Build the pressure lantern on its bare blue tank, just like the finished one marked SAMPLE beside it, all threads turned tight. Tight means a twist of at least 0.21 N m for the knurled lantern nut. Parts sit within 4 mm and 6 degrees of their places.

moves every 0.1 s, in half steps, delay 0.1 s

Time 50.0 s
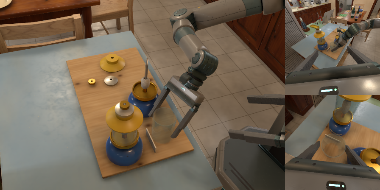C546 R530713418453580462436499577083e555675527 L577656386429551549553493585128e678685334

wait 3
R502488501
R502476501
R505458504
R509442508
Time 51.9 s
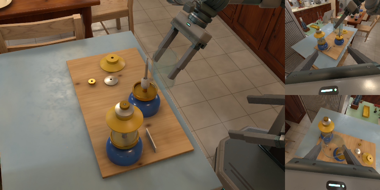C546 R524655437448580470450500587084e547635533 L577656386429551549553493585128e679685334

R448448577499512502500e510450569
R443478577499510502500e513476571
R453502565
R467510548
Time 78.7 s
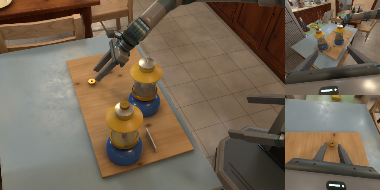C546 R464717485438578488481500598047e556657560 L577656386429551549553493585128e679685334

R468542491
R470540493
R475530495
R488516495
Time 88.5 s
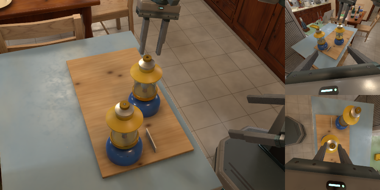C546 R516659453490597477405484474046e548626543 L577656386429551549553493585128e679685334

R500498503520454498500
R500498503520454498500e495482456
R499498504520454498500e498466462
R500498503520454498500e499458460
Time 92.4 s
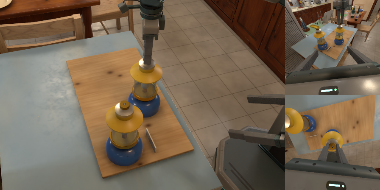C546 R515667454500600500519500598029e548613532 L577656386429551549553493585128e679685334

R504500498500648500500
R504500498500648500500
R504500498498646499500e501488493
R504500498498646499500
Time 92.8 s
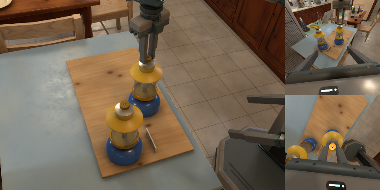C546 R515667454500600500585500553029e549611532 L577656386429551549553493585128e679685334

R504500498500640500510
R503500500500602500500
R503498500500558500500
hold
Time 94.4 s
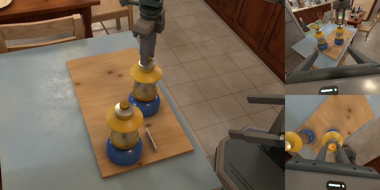C546 R515667454500600500526500597039e548612531 L577656386429551549553493585128e679685334

R503498500500352500500
R503498500500352500500
R503498503498352499500
R503498503498352499500e498506493
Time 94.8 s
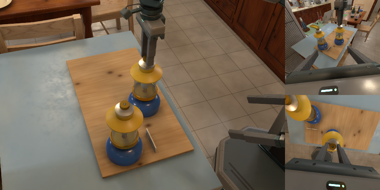C546 R515667454500600501446500584039e548614531 L577656386429551549553493585128e679685334

R502498501498352499500
R503498500499352502500
R503498500499352502500
R504498501500352500500
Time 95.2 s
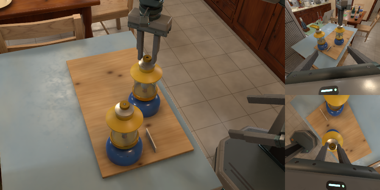C546 R515667454500600500401500517039e548615531 L577656386429551549553493585128e679685334

R503498503500352500500
R502498501500352500500
R502498501500352500500e498506490
R503496500500352500500
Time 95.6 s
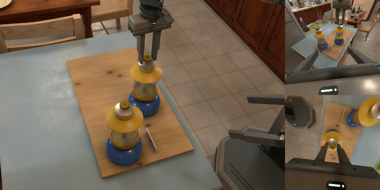C546 R515668454500600500421500439039e547617531 L577656386429551549553493585128e679685334

R503496500500352500500
R503498500500352500500
R503498500500352500500
R502498501500352500500e500506494
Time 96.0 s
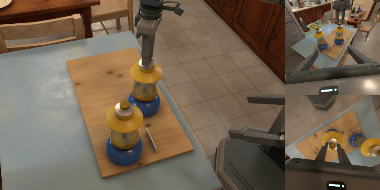C546 R515667454500600500502500400039e547618531 L577656386429551549553493585128e679685334

R502498501500352500500
R503498503500352500500
R504498501500360500500
R503498500500398500500
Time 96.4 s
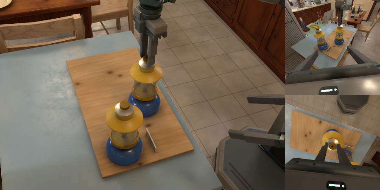C546 R515667454500600500567500426039e547619531 L577656386429551549553493585128e679685334

R503498500500442500500
hold
R502498501499492502481
hold
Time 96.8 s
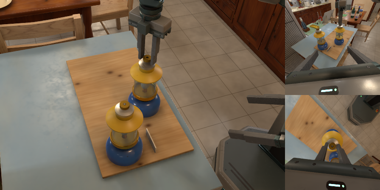C546 R515667454500600500583500445035e547619530 L577656386429551549553493585128e679685334

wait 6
R504498501
hold
hold
R504498501500546500500
R504498501500592500500e499492492
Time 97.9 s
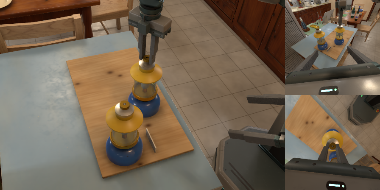C546 R515667454500600500583500445029e547619531 L577656386429551549553493585128e679685334

R504498501500630500500
R504498501500644500500
R504498501500648500500
R504498501501648498500
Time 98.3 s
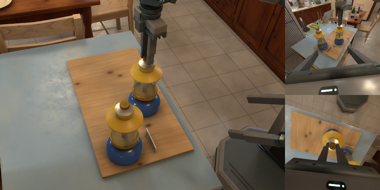C546 R514667454500600500530500405029e547618531 L577656386429551549553493585128e679685334

R506498500501650498500
R506498500500650500500e501490493
R506498500500648500500
R506498500500648500500
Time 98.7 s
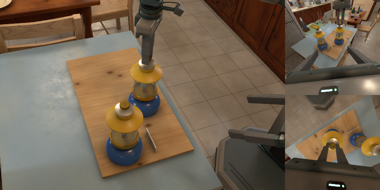C546 R514667454500600500450500414029e548617531 L577656386429551549553493585128e679685334

R506498500500648500500
R504498498500648500500
R504498498498648499500
R504498498498648499500
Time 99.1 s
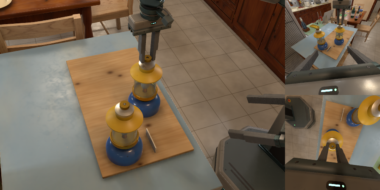C546 R515668454500600500401500488029e548616531 L577656386429551549553493585128e679685334

R504498498500650500500
R504498498500650500500e501490493
R503498497500648500500
R503498497500648500500
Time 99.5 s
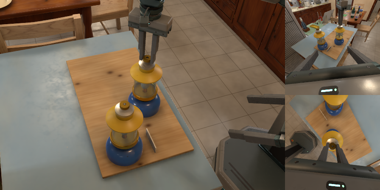C546 R515668454500600500418500557029e548615531 L577656386429551549553493585128e679685334

R501498498500648500500
R501498498499648502500
R501498498499648502500
R501498498499648502500e501488496
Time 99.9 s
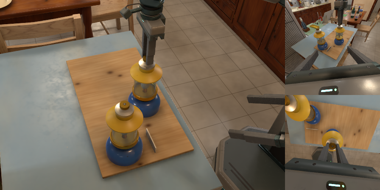C546 R515668454500600500487500599029e548614531 L577656386429551549553493585128e679685334

R501498498500648500500
R503498500500648500500
R502498501500648500500
R502498501500648500500
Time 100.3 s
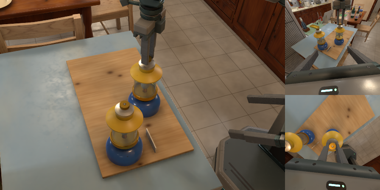C546 R515668454500600500564500577029e548612532 L577656386429551549553493585128e679685334

R502498501500648500500
R502498501502642501510
R502498501500604500500
hold
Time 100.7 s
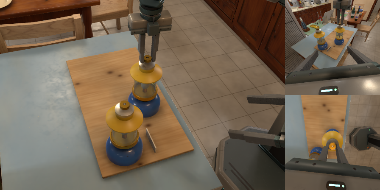C546 R515668454500600500600500500039e549611532 L577656386429551549553493585128e679685334

hold
R504498501500498500500
R504498501500456500500e501498496
R504498501500410500500
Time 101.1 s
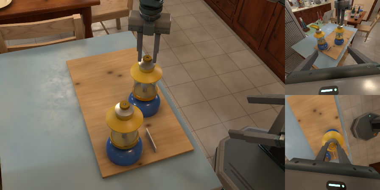C546 R515668454500600500600500493039e549611532 L577656386429551549553493585128e679685334

R503498500500376500500
R503498500500360500500
R503498500500354500500
R502498501499352502500
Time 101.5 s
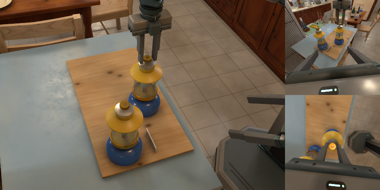C546 R515668454501600500583500556039e548612532 L577656386429551549553493585128e679685334

R502498501499352502500
R502496501499352502500
R504498501500352500500e498506490
R503498500500352500500
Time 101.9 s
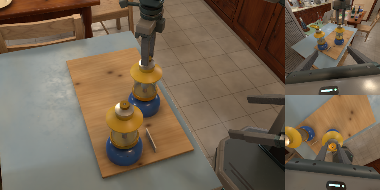C546 R515668454500600500515500599039e548614532 L577656386429551549553493585128e679685334

R503498500500352500500
R502498501500352500500
R502498501499352502500
R502498501499352502500
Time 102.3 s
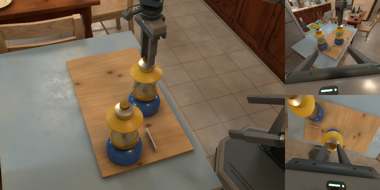C546 R515668454500600500437500578039e548615531 L577656386429551549553493585128e679685334

R503498503500352500500
R504498501500352500500e500502494
R503498500500352500500
R503498500500352500500
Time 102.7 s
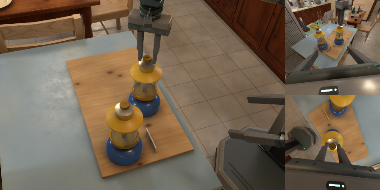C546 R515668454500600500400500507039e548616531 L577656386429551549553493585128e679685334

R502498501500352500500
R502498501500352500500
R502498501500352500500
R503498500500352500500
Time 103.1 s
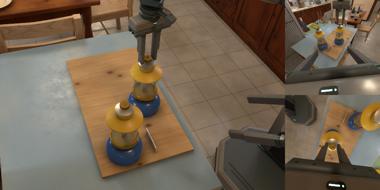C546 R515668454500600500428500431039e547617531 L577656386429551549553493585128e679685334

R503498500500352500500
R504498501500352500500
R503498503500352500500e500502494
R503498503500352500500
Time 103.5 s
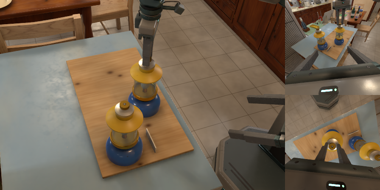C546 R515668454500600500502500400039e547618531 L577656386429551549553493585128e679685334

R502496501500352500500
R503498500500360500500
R503498500500398500500
R503498500500442500500
